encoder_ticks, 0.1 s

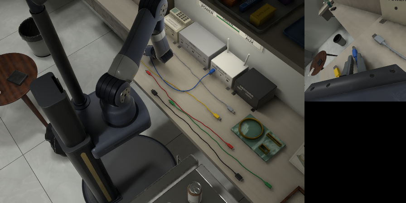R joints -25 68 99 -71 -52 36, 410 346 21, 4 84 -54, 93 -24 -30, 13. Torso joints 536. Camera -165 -816 1418, 24 51 -83, 84 -54 -9
1765,2820,3170,1240,1455,2453,13,536

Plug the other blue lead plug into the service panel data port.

1765,2821,3169,1240,1456,2454,0,536
